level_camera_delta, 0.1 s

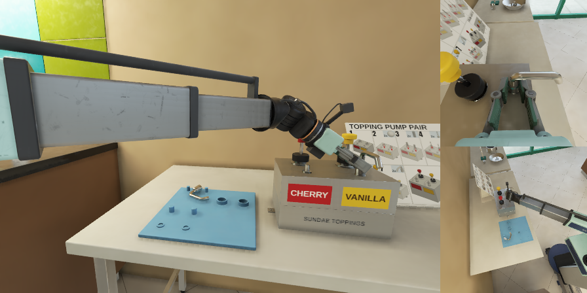R 358 142 505, 82 56 -12, -14 0 -99, 21. Base. Camera 1100, 0 19 98, 100 -1 0

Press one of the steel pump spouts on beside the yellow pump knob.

R500501500500500501517 B500500500
